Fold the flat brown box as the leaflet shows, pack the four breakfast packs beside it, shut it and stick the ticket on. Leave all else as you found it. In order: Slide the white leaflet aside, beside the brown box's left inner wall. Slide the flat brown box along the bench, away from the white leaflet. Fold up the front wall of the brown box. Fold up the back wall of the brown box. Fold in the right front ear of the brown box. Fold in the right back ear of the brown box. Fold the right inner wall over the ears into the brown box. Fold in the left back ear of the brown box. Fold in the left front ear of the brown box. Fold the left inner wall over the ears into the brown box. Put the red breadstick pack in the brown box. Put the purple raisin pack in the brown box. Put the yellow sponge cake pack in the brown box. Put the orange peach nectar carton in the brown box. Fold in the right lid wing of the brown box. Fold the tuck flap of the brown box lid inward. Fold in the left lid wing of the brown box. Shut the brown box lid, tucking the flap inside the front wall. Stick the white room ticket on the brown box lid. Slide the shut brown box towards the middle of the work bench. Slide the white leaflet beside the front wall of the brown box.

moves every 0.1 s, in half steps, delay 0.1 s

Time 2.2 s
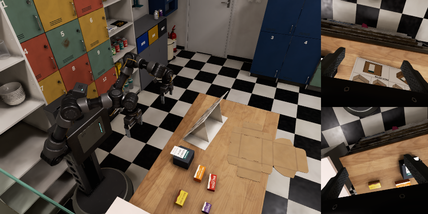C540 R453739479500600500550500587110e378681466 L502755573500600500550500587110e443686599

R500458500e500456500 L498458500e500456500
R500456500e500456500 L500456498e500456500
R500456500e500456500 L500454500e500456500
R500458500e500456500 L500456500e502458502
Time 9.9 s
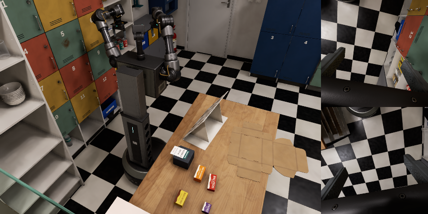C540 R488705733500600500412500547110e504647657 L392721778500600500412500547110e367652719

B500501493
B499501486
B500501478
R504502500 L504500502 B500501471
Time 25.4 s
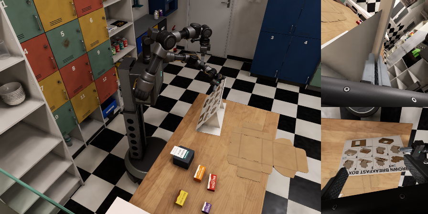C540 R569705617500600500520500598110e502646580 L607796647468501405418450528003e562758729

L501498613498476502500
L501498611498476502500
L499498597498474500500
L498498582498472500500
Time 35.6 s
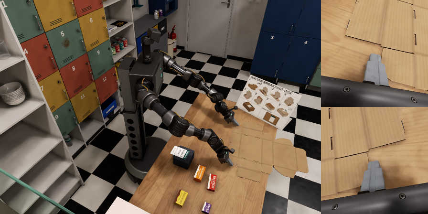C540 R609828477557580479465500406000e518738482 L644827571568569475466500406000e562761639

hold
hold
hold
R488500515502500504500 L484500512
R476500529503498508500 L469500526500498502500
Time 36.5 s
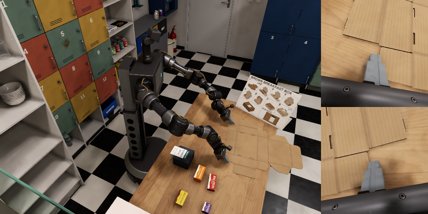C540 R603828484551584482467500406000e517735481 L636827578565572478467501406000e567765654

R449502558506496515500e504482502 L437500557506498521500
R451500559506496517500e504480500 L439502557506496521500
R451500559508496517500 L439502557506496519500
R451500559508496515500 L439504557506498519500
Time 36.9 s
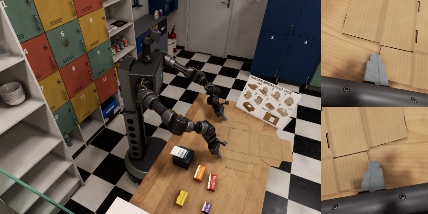C540 R592828495542589485469499405000e516732481 L623827590556581482469500405000e569769665

R449502558506496515500 L437502557506498519500
R449502558506496515500 L437502555506498521500e504498521
R451502559506498517500 L439500555506496521500e529452530
R450500563506498517500 L439500557506496521500e542418533
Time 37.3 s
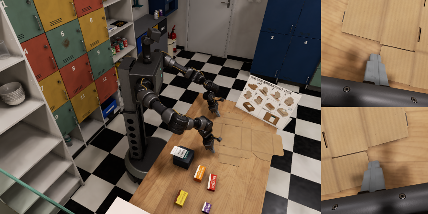C540 R582828506533594489471499404000e517731481 L611828601546588486471500404000e568772671

R450500563506496515500 L439502559506496521500e538418533
R449500560506496515500 L437504559506496521500e528432534
R449502560506496515500 L435502559506496521500e520446535
R450502561506496515500 L437502559506498521500e516452536
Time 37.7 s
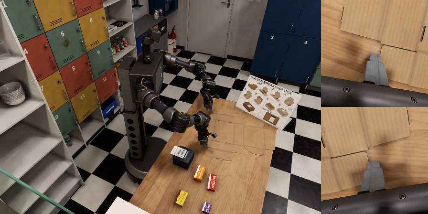C540 R570828518522597493473499404000e521729484 L597828614534594491474500404000e576755680

R450502561506496515500 L437502559506498521500e514452536
R449500560506496517500 L437502557506496521500e512454534
R449500560506496517500 L437502557506496521500e510454533
R451502559504496515500 L437502557506496521500e508456533
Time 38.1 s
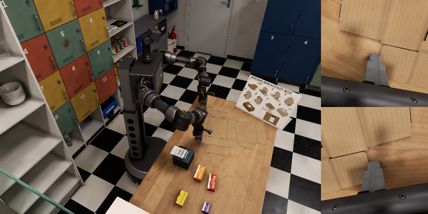C540 R561829528513599496475500403000e523729486 L586828625523597495475501403000e578748686

R449502560504496515500 L437502559504496521500e506454535
R449502560504496515500 L437502557504496521500e504456533
R449500560504498515500 L437500557504498521500e502456530
R449500560504498515500 L435500557504496521500e501460528
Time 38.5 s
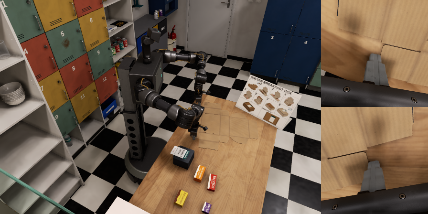C540 R551829539503600499478499402000e528730491 L574829636510600498478501403000e579739692

R449500558505496513500 L435500557504496521500e498474534
R449500560505496513500 L437500557504496521500
R449498560505496513500 L437498557504496521500
R451498559505496513500 L439498555504496519500
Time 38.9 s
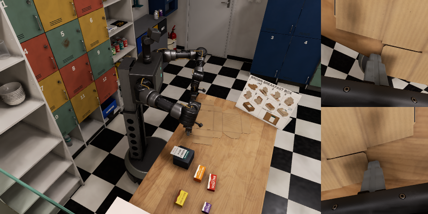C540 R540829550494600501480499402000e534732498 L561829648497600501480501402000e578734699

R460498548503498510500 L450498544502498516500
R472500533503498506500 L464498532501498512500
R484500512 L481498522
R491496495502500502500 L494494515
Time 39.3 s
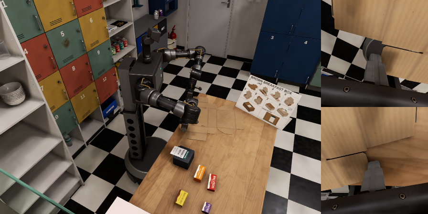C540 R532828560487599502482500402000e538734504 L550828658485599503482500402000e576735709

R495480487 L501482512
R498468496500504500513e498468496 L504470500500500500525
R499474524501530494500e509476511 L521476462500500496500
R500486550499560490527 L539492422499500492540
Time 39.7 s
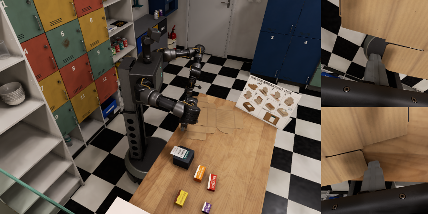C540 R531825559487599503481500402000e537731502 L550825659485599503482500402000e576732711

R501496563499576488500 L552502397499500490540
R505498563499578488521 L555502394499500490540e514494399
R502498565501578488500 L553504395497500488537e508492402
R500496564501578488513 L552502397495500487540
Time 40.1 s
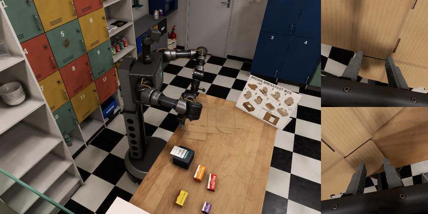C540 R531823571498600506434504425040e544731514 L561825639492600502482501402060e580731688

R500494566500578486500e547476610 L550502397495500487533
R500498564499580488514e549466631 L548508403497500490500
R503496563499580488500e538466639 L532516435
R499498558499578488510e525472642 L513526475498500496500
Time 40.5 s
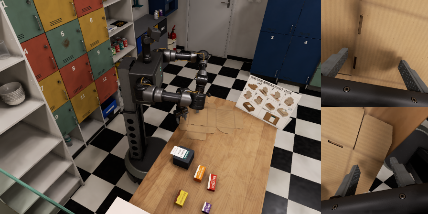C540 R531823585511599504405512472067e552726539 L572826619499600501482501402100e579731672

R500494552499568488500e513470630 L502526498
R499494546499558490500 L500522504
R499498526501536494500 L497518506
hold
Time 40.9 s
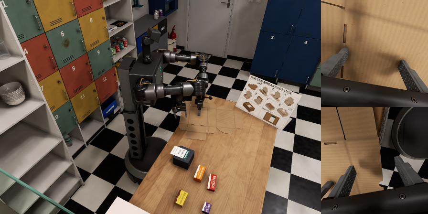C540 R530822595519598497403519515076e554722561 L573828617501600500482500402099e579733671

hold
hold
hold
hold
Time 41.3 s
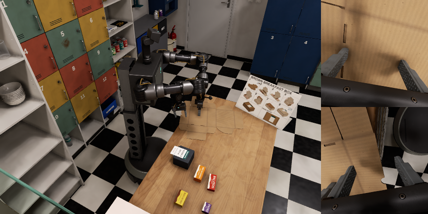C540 R531822595519598497404520518076e554722561 L573828617501600500482500402099e579733671

hold
R504500500
hold
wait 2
R516526498 L498520504
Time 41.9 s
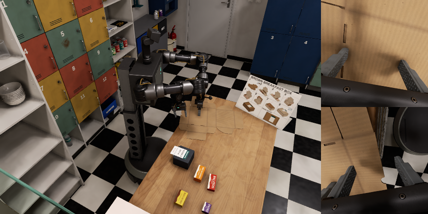C540 R531822595519598497404519518076e554722561 L573828617501600500482500402099e579733671

R531548496
R531544494
R527520495
R525504497
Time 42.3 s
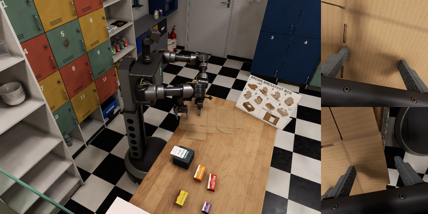C540 R536829594519598497404519518076e554729555 L573828617501600500482500402099e579733671

R523498497
R519486496500500502500
R512476497
R514464498
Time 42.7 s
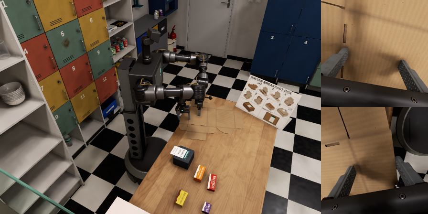C540 R539827594518598497403518518077e554726552 L573828617501600500482500402099e579733671

R519460496500500502495
R523458497501500506500
R527460495503500510491e494456463
R533466494505500513500
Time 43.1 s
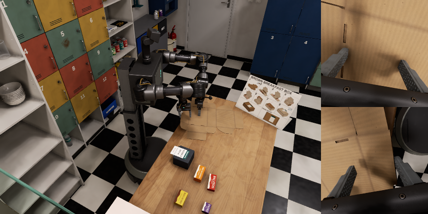C540 R540821594515599497403516518073e553721549 L573828617501600500482500402099e579733671

R537472494505500513494
R541478493
R549482492500502502496
R554490490
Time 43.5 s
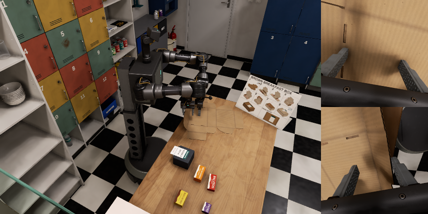C540 R547814592507600499402507518061e552714541 L573828617501600500482500402099e579733671

R556500489
R560510487500500498500
R562518487
R560534487
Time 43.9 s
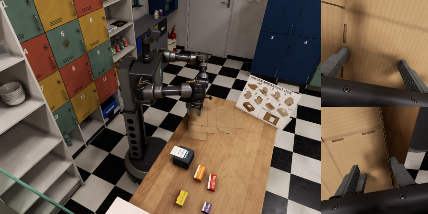C540 R556813591506600499402506518060e552714539 L573828617501600500482500402099e579733671

R556544489
R543556491
R531558494 L498514504502502502486
R523552495 L498480504
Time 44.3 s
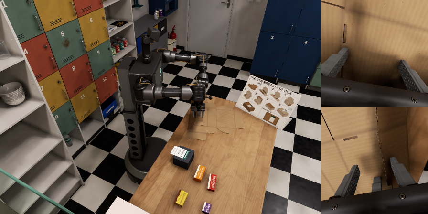C540 R566819589505600499402506518061e552720538 L573828617502600500482500402099e579733671

R515538496e501520506 L499440506502502504478
R498506500e500494504 L513408510e502410516
R479476504e498472500 L518404520500500500496e497398524
R453460508e496464500 L525404529500500500500e494396534
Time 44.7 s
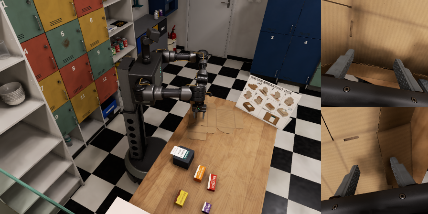C540 R567820589504600499402504518060e552720538 L572818618500600500481500402077e579725673

R426458513499500494484e497466506 L524406539e489404543
R404484513499500494500e502488514 L525408545e484414546
R400514508499500492460e507510527 L529416544498500502497
R436530500499500494460e507526525 L544454533481500510500
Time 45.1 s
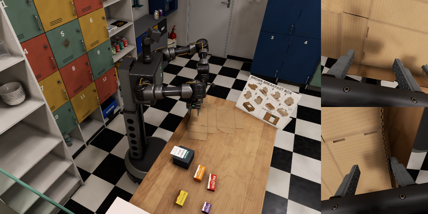C540 R551815591508600499402508518052e552716541 L578797627501600500482500402073e576702684

R478530499498500498460 L564488524464500516496
R502520500500500500470 L572510523453502519500
R504508502 L574508521450502518497
R498504500500500502500 L570508520450502518500
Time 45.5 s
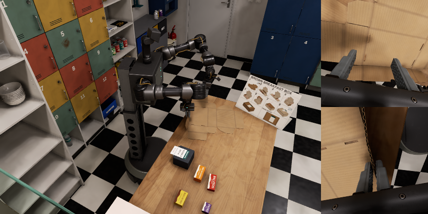C540 R546819591511599498402511518004e553719542 L588793631492597479482478404069e576706702

R496502500 L568504518451500518496
R497490494508500499500 L570504518450500518500
R499476490514500498500 L572506523450500518497
R502468486519500496500 L565516526450502518500
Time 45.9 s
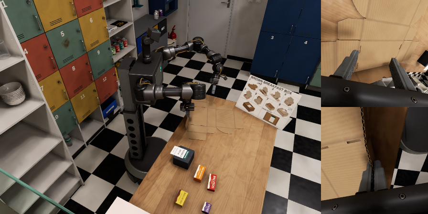C540 R545818590511599502402511518002e552718537 L605794637479579443487440421059e573722718

R498468486519500496500 L553526526450500518496
R497472488516500498500 L533544528450500518500
R499480492512500499500 L517554530450500518497
R500490498 L504562531450500518500
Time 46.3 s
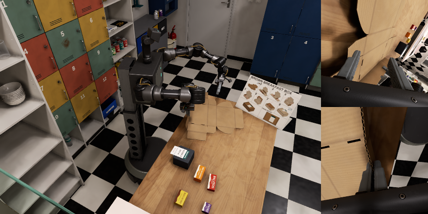C540 R545812587513598513402510519002e548716525 L614800642470551420496415448052e573740717

R500496500 L498562530451500518500
R500500500502500498500 L495552524460500515500
R500500500 L496538518471500511500
L497518508483500504500
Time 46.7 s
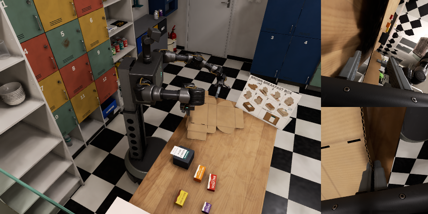C540 R545811587513598515402510520002e548716524 L614811648466523409505404474052e571756712

hold
hold
hold
hold
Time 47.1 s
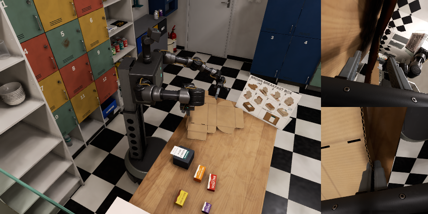C540 R545811587514598515403511520002e547716523 L614813649465516408506402481052e570761708

hold
R498500500
R496500500
hold
hold
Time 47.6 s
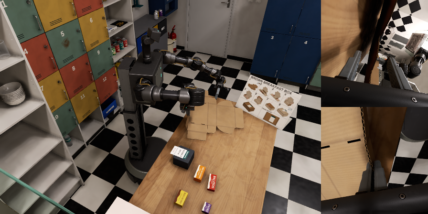C540 R545811587514598515402511519002e547716524 L614813649465516408506402481052e570761708

hold
L489504471500500500494
L477508443500500500490
L471512426
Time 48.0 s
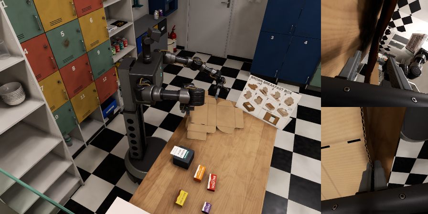C540 R545811587514598515403511519002e548716524 L612814643465516408507402481043e570762708

L472512428500500500496
L470512428
L472512430
R500500500 L477510443
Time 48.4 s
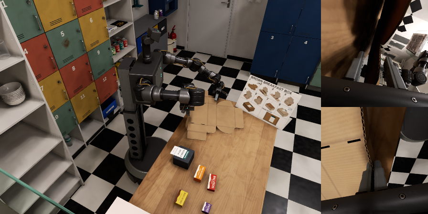C540 R545811587514598515402511519002e547716524 L606816629465516408507402481039e569765707

L483508458500498500462
L492502479
hold
R500500502502502500500 L500500500
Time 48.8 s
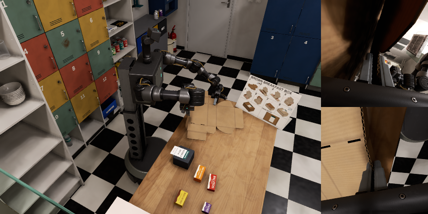C540 R545811587514598515402511519002e547716523 L604817623466516407507402481004e569766706

R500502502 L500500500498502498500
R502512504496502502500 L500490498490504481500
R501522506490500503500 L498480496480506463500
R503528508486500502500 L494476499474506451500
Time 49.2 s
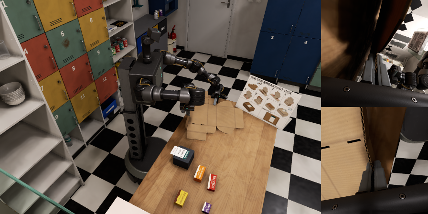C540 R545813588513599512402510519002e549717527 L604816622466514407493401487003e569766707

R501528510481500504523 L489476505470506446500
R501526508482500502500 L487480509472504446500
R501522506486500502529 L485486510474502449500
R500508502492500501500 L489494507484502468500
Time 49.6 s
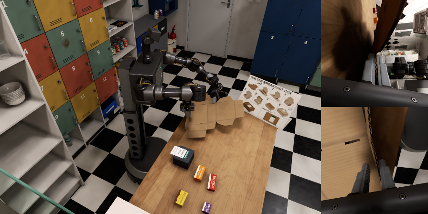C540 R545819590511599500402511518033e552719539 L602812624468509406457410506003e566766714

R498488502 L494496501494502481500
R496454500e495452505 L494494499494502469500
R493430495504500502485 L490490501490500444500
R490442469519500510500 L485486504485500424500
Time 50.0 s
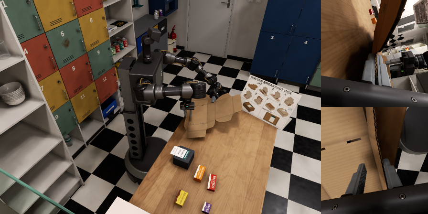C540 R545813590510599499402511518034e552716541 L601811624469510406442419511003e566765716

R487470438538498523473 L483488506484500416500
R488486414551498528500 L484498502484500412500
R487492408555498525493 L486506496486502416500
R478502415553500508500 L488516499486502430500
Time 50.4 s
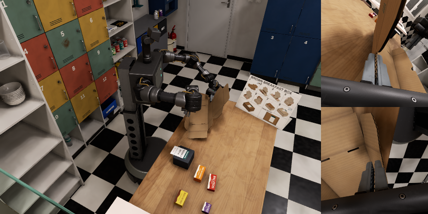C540 R542806575493595529402488516000e535717500 L597809624478517404406471517003e564759725

R469514422553502492500 L491526505489500444500
R462524429551506478500 L493530505492500465500
R462534433546508471500 L498526502494500479500
R470554464536510470500e362568441 L502520498
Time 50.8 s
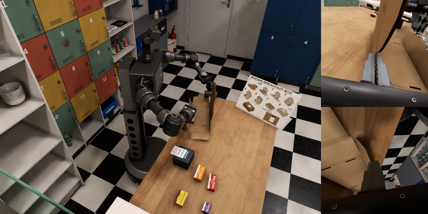C540 R536811560504579561401493516000e499733470 L596815625482517403402500518003e563761726

R484570502523510473500e428564479 L504514498500500500500
R498570534510506481500
R505556545501504488500
R504534533 L502508502500500500500
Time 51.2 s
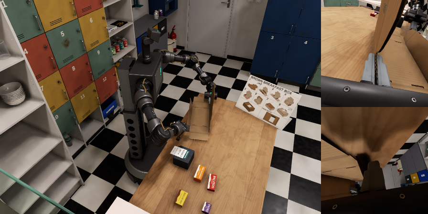C540 R534824564518571568402506520000e492745469 L596816625482516403402499518003e563762725

L502508502
hold
R502500500
hold
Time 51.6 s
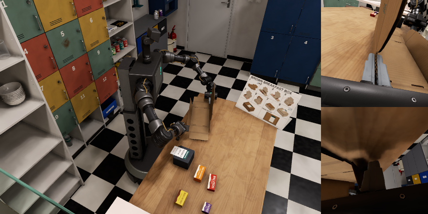C540 R534825565519571568402506521000e493746470 L596816625482516403402499518003e563762725

hold
hold
R504500500
hold
hold
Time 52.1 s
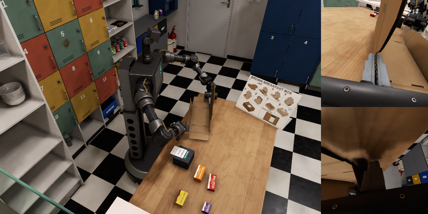C540 R534825565519571568402506521000e493747470 L596816625482516403402499518003e563762725

hold
R537498490496502498500 L502506502
R575494481492504497500 L502504502
R590486487487500507500
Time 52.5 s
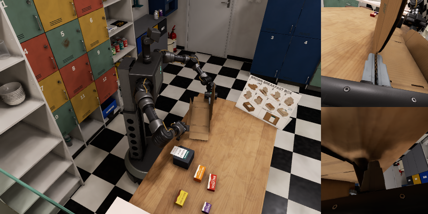C540 R536825564520571567403507521000e494746470 L596816625482516403402499518003e563762725

R582480502482496520500e600456542
R576474523471496521500e627440565
R569474543460498517500
R555478559452500512500
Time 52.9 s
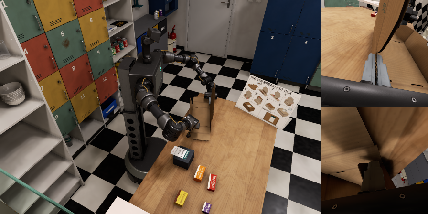C540 R555821566511583555402500519000e520735483 L597816625482516403402499518003e563763725

R538484567452500510500
R516492572461500507500
R497498574471500505500
R471504571477500503500
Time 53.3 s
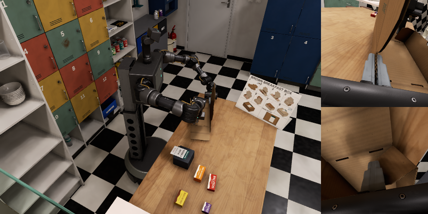C540 R561818577505595531402500519000e538727503 L597816625482516403402499518003e563762725

R461506556481500504500
R494502499500500500500e501496506
R532496437521500496500
R523500394541500491500
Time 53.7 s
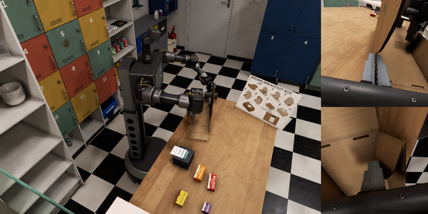C540 R557819587504598520402500519000e546725518 L597816625482516403402500518003e563762725

R491510386554500486500
R499510393545502473500
R531502405527506461500
R558496418515510456500e401522434
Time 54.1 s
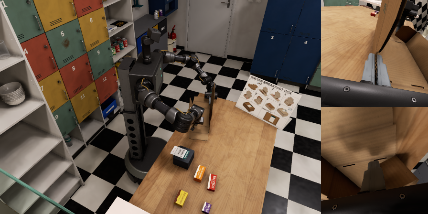C540 R560820563517585550402507520000e515737480 L596816625482517403402499518003e563762725

R564496421513510461500e421520454
R573500432514504484500e470514484
R580502451515494510500e528502517
R587504476515488528500e583490550
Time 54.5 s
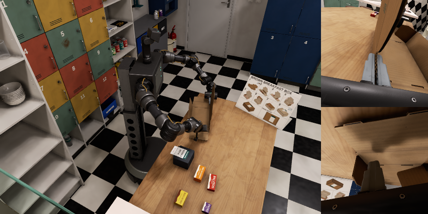C540 R574819549534575557406523526000e508739476 L596816625482517403402500518003e563762725

R587502496514486536500
R564500534511490527500
R539498565
R493502556497504492500
